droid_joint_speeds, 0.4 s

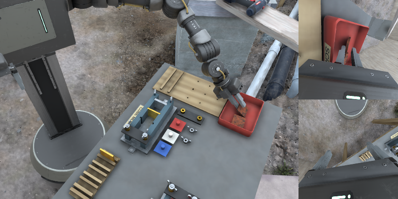R joints 142 20 -113 133 -53 33 -156, 362 -136 1138, 0 0 -100, 0 100 0, 110. L joints 83 60 -117 65 -19 -19 33, 669 673 879, 66 35 -67, 59 32 74, 19. Torso joints 744. Base. Camera 1036 -23 1716, -54 35 -76, 53 85 1

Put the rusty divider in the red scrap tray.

[0.00, 0.00, 0.00, -0.01, 0.00, 0.00, -0.01, 0.00, 0.06, 0.10, 0.01, 0.21, -0.06, -0.12, 0.00, 0.82, 0.000, 0.000, 0.000, 0.000]
